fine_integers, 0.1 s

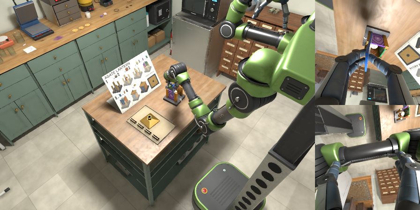R 275 -202 1552, 0 0 -100, 100 0 0, 126, tips 0 -75 146, 12 74 147, -12 74 147. L 621 63 1072, 8 -37 -92, 93 36 -7, 0, tips 0 8 144, 12 -7 147, -12 -7 146. Base. Camera -106 806 2025, 52 -42 -74, -66 -75 -3
27493,-20217,155195,-22207,-22209,27,12610,0,-7484,14560,1151,7361,14675,-1152,7361,14675,62051,6254,107159,15895,23466,-3900,0,0,831,14449,1152,-695,14674,-1151,-734,14615,0,0,0

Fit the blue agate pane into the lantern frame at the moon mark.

27486,-20216,155197,-22208,-22213,22,12610,0,-7483,14560,1152,7360,14675,-1152,7360,14675,63019,1464,107280,17784,22405,-4659,0,0,-1871,12843,1151,1687,13388,-1152,1556,13323,9,10,0
